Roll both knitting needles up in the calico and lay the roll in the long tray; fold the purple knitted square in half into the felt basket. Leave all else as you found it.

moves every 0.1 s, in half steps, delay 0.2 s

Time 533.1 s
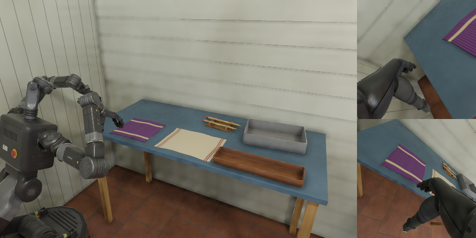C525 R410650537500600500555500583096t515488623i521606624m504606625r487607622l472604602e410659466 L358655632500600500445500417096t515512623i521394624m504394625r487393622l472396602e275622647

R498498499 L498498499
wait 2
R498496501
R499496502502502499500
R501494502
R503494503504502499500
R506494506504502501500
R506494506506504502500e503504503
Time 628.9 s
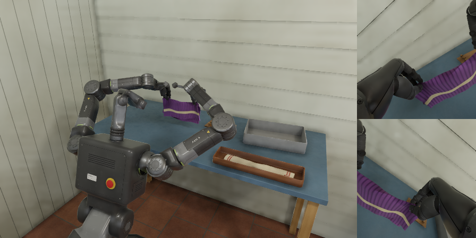C525 R529631590506592538535463586000t517531624i520546624m504545624r488547622l472549609e550620484 L487631608524592530459538417000t516464624i523450626m504450624r488454622l473451609e384610576

B502428504
B502427504
B502426504
B502427504
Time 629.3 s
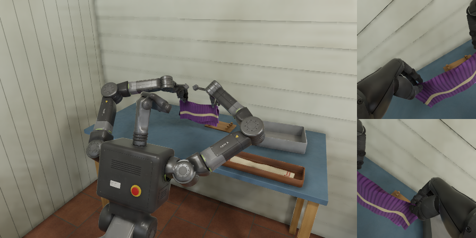C525 R556631580505592538534463586000t517531624i520546624m504545624r488547622l472549609e577620474 L514631597523592530460538416000t516464624i523450626m504450624r488454622l473451609e410610564

B502427504
B502429504
B502431504
B502433504
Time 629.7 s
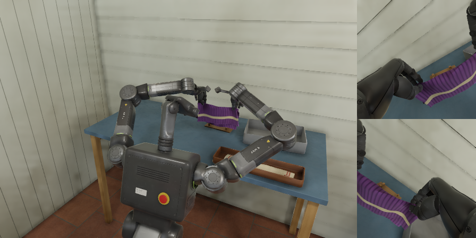C525 R583631570505592538533463587000t517531624i520546624m504545624r488547622l472549609e606620465 L540631587523592531461538416000t516464624i523450626m504450624r488454622l473451609e437610553

B502436503
B502437503
B502440503
B502444503
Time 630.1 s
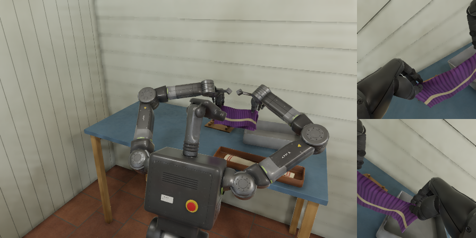C525 R607631561504592538532463587000t517531624i520546624m504545624r488547622l472549609e632620457 L565631578523592531462538415000t516464624i523450626m504450624r488454622l473451609e462610543

B501449503
B501452503
B501456503
B501460502
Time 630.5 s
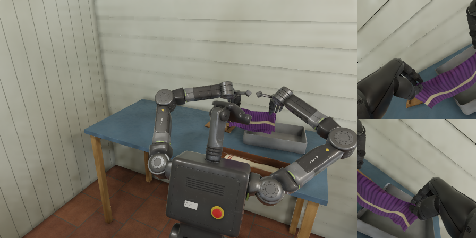C525 R628631554504592538531463587000t517531624i520546624m504545624r488547622l472549609e654620450 L585631571522592531463537415000t516464624i523450626m504450624r488454622l473451609e484610534

B501465502
B501469502
B501475501
B501480501
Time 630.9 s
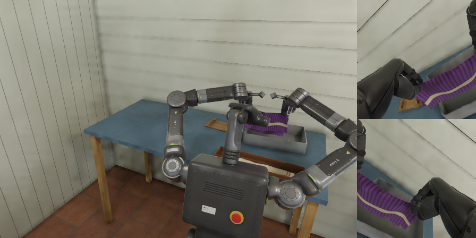C525 R642631549504592538530463588000t517531624i520546624m504545624r488547622l472549609e669620445 L599631566522592531463538415000t516464624i523450626m504450624r488454622l473451609e499610528

B500485501
B500491501
B500496500
hold
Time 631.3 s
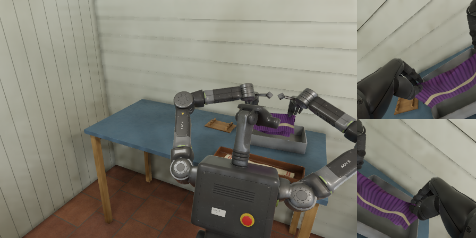C525 R649631547504592538530463588000t517531624i520546624m504545624r488547622l472549609e678620442 L606631564522592531464537415000t516464624i523450626m504450624r488454622l473451609e507610525

hold
hold
hold
hold
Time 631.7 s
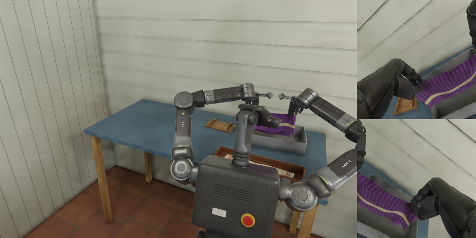C525 R649631547504592538530463588000t517531624i520546624m504545624r488547622l472549609e679620442 L606631563522592531464538415000t516464624i523450626m504450624r488454622l473451609e508610525

hold
hold
hold
R510496488 L512498489
R524498478 L525500479
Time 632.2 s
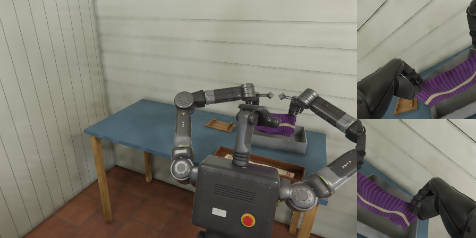C525 R650631547504592538530463588000t517531624i520546624m504545624r488547622l472549609e679620442 L607631563522592531464537415000t516464624i523450626m504450624r488454622l473451609e508610525

R532508472 L534508473
R529520475 L529520475498500499500
R515540486498500499500 L517540486
R503556497496500501500 L503556497498500501500e505516512
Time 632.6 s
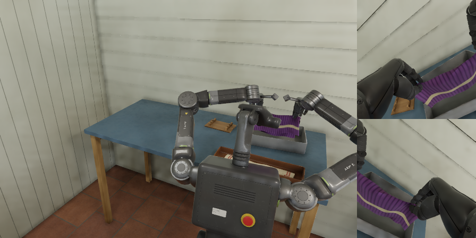C525 R655632543504592538530462588000t517531624i520546624m504545624r488547622l472549609e681622438 L612632559522592531464537415000t516464624i523450626m504450624r488454622l473451609e512609524

R498564501496500501500 L497566503496500501500e500520515
R499560504496500501500 L498560506496500501500
R504552516 L504550514
R510536528498500501500 L508538528498500501500
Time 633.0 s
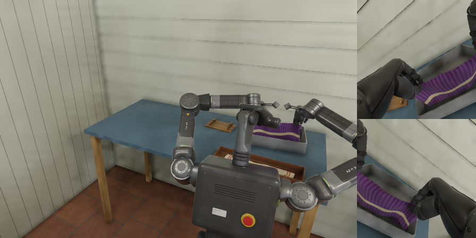C525 R656644542503593536530465589000t517531624i520546624m504545624r488547622l472549609e684627435 L614644559522593529464535414000t516464624i523450626m504450624r488454622l473451609e514612526

R512528537e498514533 L512528537
R513524540498500501500e496510534 L512526541498500501500
R513526540498500501500e494508534 L513526540498500501500
R513528540496500501500e492504533 L513528540496500501500
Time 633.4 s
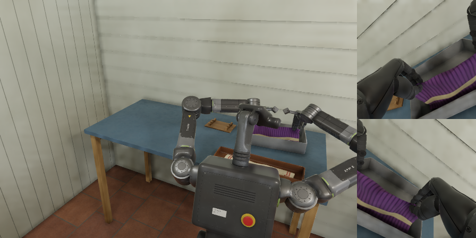C525 R658653549502594534531467589000t517531624i520546624m504545624r488547622l472549609e684630439 L616652565521594527463533413000t516464624i523450626m504450624r488454622l473451609e516617529

R513534540496500501500e493510538 L514534538496500501500
R512534537496500501500e493512536 L514536538496500501500
R512538535495500503500 L512540537495500503500
R512540535493500502500 L512540537495500503500
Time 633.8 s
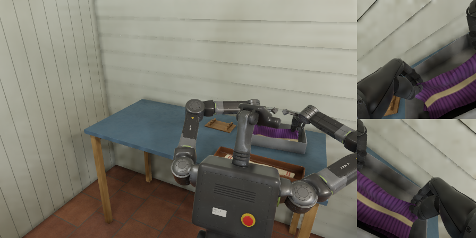C525 R662659557501595531531470590000t517530624i520546624m504545624r488547622l472549609e683631446 L619659573520595524463530412000t516464624i523450626m504450624r488454622l473451609e520622531

R510538535 L511536533495500503500
R508536530496500501500 L508536528496500501500
R507534525496500501500 L508534523496500501500
R508532523496500501500 L508534523496500501500
